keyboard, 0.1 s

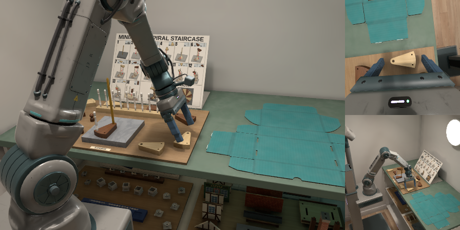R 23 454 822, 38 91 -14, -34 0 -94, 104. Camera 511, -1 44 90, 100 3 0

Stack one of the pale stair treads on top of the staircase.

> f6
